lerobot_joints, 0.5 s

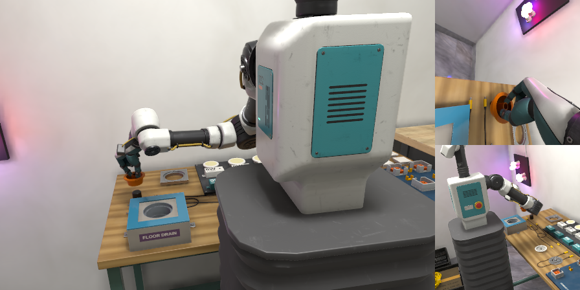R joints -10 47 115 9 -84 47, 372 -490 951, -15 -22 -97, 83 -56 0, 5, tips 15 33 125, 15 61 126, 6 44 68, -10 41 60, -21 40 54. Torso joints 425. Base. Camera 217 497 1384, -12 -93 -34, -99 14 -4
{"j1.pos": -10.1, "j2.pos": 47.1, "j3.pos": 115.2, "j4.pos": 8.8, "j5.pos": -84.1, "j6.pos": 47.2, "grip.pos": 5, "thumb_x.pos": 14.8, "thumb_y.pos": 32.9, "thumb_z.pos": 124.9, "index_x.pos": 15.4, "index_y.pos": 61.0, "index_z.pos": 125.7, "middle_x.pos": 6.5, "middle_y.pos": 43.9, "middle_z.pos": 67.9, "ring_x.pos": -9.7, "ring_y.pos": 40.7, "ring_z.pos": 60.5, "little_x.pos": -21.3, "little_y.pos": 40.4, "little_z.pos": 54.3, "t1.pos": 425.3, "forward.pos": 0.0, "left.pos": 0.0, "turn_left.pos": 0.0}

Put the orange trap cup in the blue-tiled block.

{"j1.pos": -19.3, "j2.pos": 27.2, "j3.pos": 132.8, "j4.pos": -8.0, "j5.pos": -89.2, "j6.pos": 33.9, "grip.pos": 0, "thumb_x.pos": 15.0, "thumb_y.pos": 39.9, "thumb_z.pos": 123.2, "index_x.pos": 16.2, "index_y.pos": 54.1, "index_z.pos": 123.8, "middle_x.pos": 6.4, "middle_y.pos": 43.8, "middle_z.pos": 68.4, "ring_x.pos": -9.8, "ring_y.pos": 40.5, "ring_z.pos": 60.6, "little_x.pos": -21.0, "little_y.pos": 40.4, "little_z.pos": 54.2, "t1.pos": 425.4, "forward.pos": -0.1, "left.pos": -0.1, "turn_left.pos": 0.0}
